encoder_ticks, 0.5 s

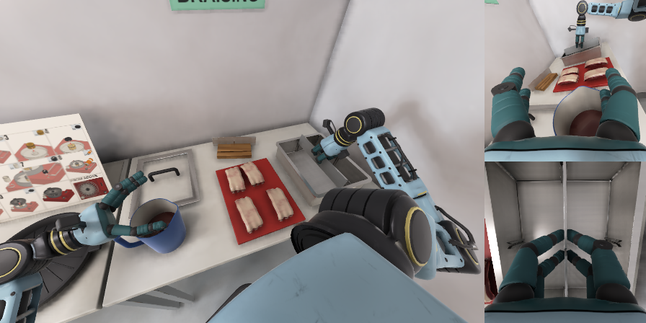R joints -45 37 71 122 63 -95 92, 257 -580 90, 33 -15 -93, -39 -92 1, 0, tips 19 -6 130, 19 7 131, -19 6 131, -19 -6 130. L joints 20 24 -23 108 109 -69 5, 412 -16 185, -11 -99 -5, -91 12 -39, 112, tips 19 66 131, 19 -66 131, -19 -66 131, -19 66 131. Torso joints 683. Base. Camera 112 -55 534, 53 -45 -72, -65 -76 0
1532,2470,2857,3440,2765,967,3092,0,19,-6,130,19,7,131,-19,6,131,-19,-6,130,2279,2326,1783,3275,3287,1265,2105,112,19,66,131,19,-66,131,-19,-66,131,-19,66,131,683,0,0,2048

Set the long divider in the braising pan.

1530,2423,2784,3423,2713,1044,3065,0,19,15,117,19,-25,108,-19,-25,107,-19,25,108,2278,2325,1783,3274,3286,1264,2099,112,19,66,131,19,-66,131,-19,-66,131,-19,69,129,683,0,0,2048
